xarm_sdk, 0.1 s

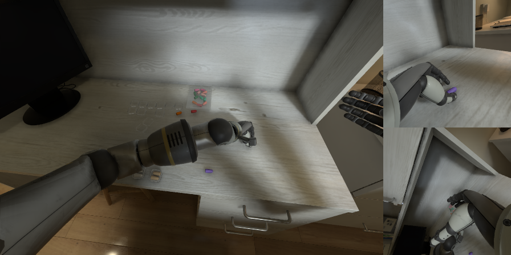R 523 -264 1050, 31 94 11, 88 -25 -40, 81, tips 13 -10 103, 18 89 104, 3 90 105, -11 90 102, -24 88 86. L 636 -166 765, -5 -51 -86, -94 32 -14, 13, tips 14 -21 104, 13 -58 105, 5 -37 63, -8 -34 55, -18 -33 50. Camera 292 8 1230, 63 7 -77, 11 -99 0
right.set_servo_cartesian([523.3, -264.3, 1050.1, -75.1, -65.7, -32.0])
right.set_gripper_position(850)
right.move_thumb(12.5, -10.3, 103.3)
right.move_index(17.8, 89.0, 104.3)
right.move_middle(3.3, 89.6, 105.3)
right.move_ring(-10.6, 89.9, 102.2)
right.move_little(-23.7, 87.8, 85.8)
left.set_servo_cartesian([636.2, -166.1, 764.5, -170.6, -29.7, -113.7])
left.set_gripper_position(140)
left.move_thumb(13.9, -21.2, 104.4)
left.move_index(12.9, -57.5, 105.0)
left.move_middle(4.9, -36.6, 62.9)
left.move_ring(-8.4, -33.7, 55.5)
left.move_little(-18.2, -33.2, 50.4)

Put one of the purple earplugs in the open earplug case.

right.set_servo_cartesian([523.6, -264.3, 1049.8, -75.1, -65.7, -32.0])
left.set_servo_cartesian([638.3, -166.8, 760.5, -170.7, -29.6, -113.7])
left.set_gripper_position(138)
left.move_thumb(12.1, -21.4, 104.2)
left.move_index(12.4, -57.5, 104.7)
left.move_middle(4.8, -36.6, 62.9)
left.move_ring(-8.4, -34.1, 56.0)
left.move_little(-18.1, -33.2, 50.5)
